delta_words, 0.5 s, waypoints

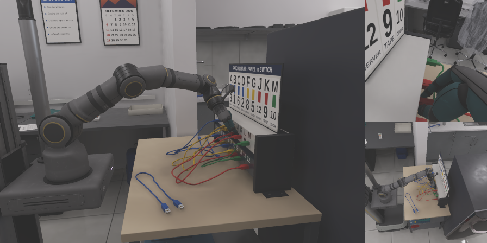R 186 245 845, 54 84 1, -14 11 -98, 0, tips 6 32 102, 13 52 106, 6 38 53. Base. Camera 394, -1 23 97, 100 3 0

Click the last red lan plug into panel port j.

R left 38 up 16 near 4 tipaway 0 open 10t502490501i500506499m500499501 B500500500
